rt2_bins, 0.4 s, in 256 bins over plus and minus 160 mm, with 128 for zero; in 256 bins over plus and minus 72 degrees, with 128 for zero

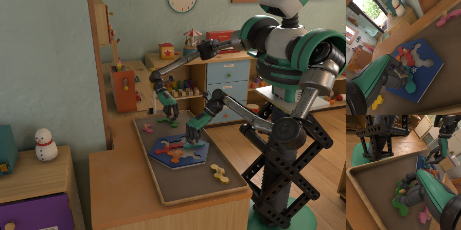R 452 -287 813, 1 1 -100, -44 90 0, 27, tips 15 26 124, 23 67 125, 7 68 125, -10 40 66, -22 39 59. L 429 -1 829, 4 1 -100, -100 -8 -5, 6, tips 15 -35 124, 24 -55 125, 6 -58 126, -10 -41 63, -21 -39 57. Base. Camera 819 1051 1485, -24 -87 -43, -96 28 -2

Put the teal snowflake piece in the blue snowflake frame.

0 128 128 128 128 128 128 183 128 128 128 128 128 128 128 128 128 128 128 128 128 128 128 127 126 127 128 128 128 255 128 128 128 128 128 128 128 128 128 128 128 128 128 128 128 128 128 128
